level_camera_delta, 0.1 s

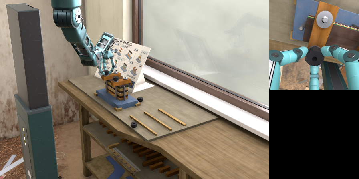R -184 731 2140, 0 100 0, 28 0 -96, 28, tips 0 -22 151, 20 11 151, -19 11 152. Base. Camera 926, 0 37 93, 100 0 0

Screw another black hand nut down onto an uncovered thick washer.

R500498500501534500485t500526486i464480473m536480473 B500500500
